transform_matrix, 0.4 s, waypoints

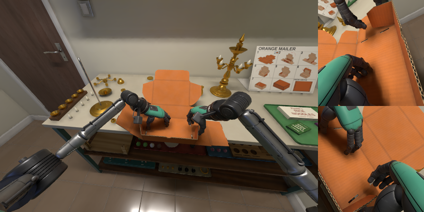R 474 -107 889, -4 -2 -100, 89 45 -5, 49, tips 14 14 124, 21 78 125, 4 78 125, -12 78 122, -27 80 109. L 503 62 837, 1 -1 -100, -35 94 -1, 76, tips 15 -1 124, 21 -91 126, 4 -92 125, -12 -92 122, -28 -94 107. Base. Head 7 33. Camera 149 10 1288, 75 10 -66, 11 -99 -2
right matrix: -0.455 0.890 -0.043 0.474 0.891 0.455 -0.017 -0.107 0.004 -0.046 -0.999 0.889; gripper: 0.049; thumb: 0.014 0.014 0.124; index: 0.021 0.078 0.125; middle: 0.004 0.078 0.125; ring: -0.012 0.078 0.122; little: -0.027 0.080 0.109
left matrix: -0.936 -0.352 0.013 0.503 -0.352 0.936 -0.009 0.062 -0.009 -0.013 -1.000 0.837; gripper: 0.076; thumb: 0.015 -0.001 0.124; index: 0.021 -0.091 0.126; middle: 0.004 -0.092 0.125; ring: -0.012 -0.092 0.122; little: -0.028 -0.094 0.107
base: 0.000 0.000 0.000
head: 0.114 0.580

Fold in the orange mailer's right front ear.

right matrix: -0.256 0.964 0.078 0.478 0.967 0.256 0.016 -0.066 -0.004 0.079 -0.997 0.875; gripper: 0.045; thumb: 0.015 0.018 0.124; middle: 0.004 0.077 0.126; little: -0.027 0.081 0.109
left matrix: -0.936 -0.352 0.008 0.503 -0.352 0.936 -0.012 0.063 -0.003 -0.014 -1.000 0.829; gripper: 0.072; thumb: 0.015 -0.005 0.125; little: -0.028 -0.094 0.108
